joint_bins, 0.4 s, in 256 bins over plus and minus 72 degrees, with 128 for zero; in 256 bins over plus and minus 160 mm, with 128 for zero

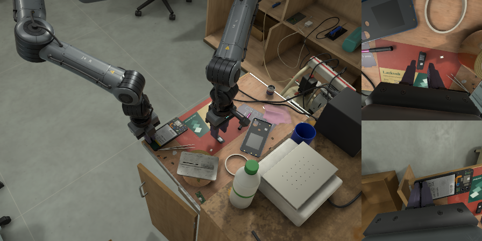R joints 81 5 -109 67 -64 6 130, 510 11 768, -6 13 -99, -40 91 14, 7. L joints 91 29 -119 73 -63 8 -20, 568 250 794, 0 1 -100, 40 -92 -1, 32. Torso joints 374. Camera 1137 -33 1696, -58 15 -80, 26 97 -1

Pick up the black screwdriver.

128 128 128 128 128 128 128 17 128 128 128 128 128 128 128 86 128
